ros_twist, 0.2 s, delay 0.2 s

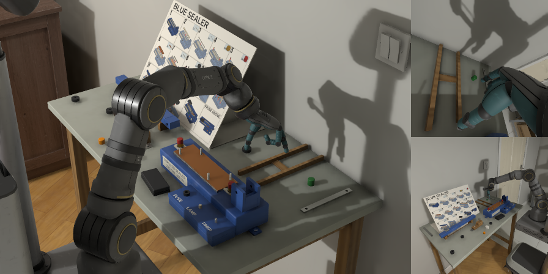R 550 112 98, -2 -1 -100, 77 -64 -1, 61, tips 12 -10 103, 13 89 104, 5 37 63. Base. Camera -329 -973 1018, 46 71 -54, 84 -54 0

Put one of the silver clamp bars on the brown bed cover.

twist: {linear: {x: 0.092, y: -0.193, z: -0.087}, angular: {x: -0.01, y: -0.05, z: -1.09}}
gripper: {position: 0.061}
thumb: {thumb_x: 0.000, thumb_y: 0.000, thumb_z: 0.000}
index: {index_x: 0.000, index_y: 0.000, index_z: 0.000}
middle: {middle_x: 0.000, middle_y: 0.000, middle_z: 0.000}
cmd_vel: {linear: {x: 0.000, y: 0.000}, angular: {z: 0.00}}
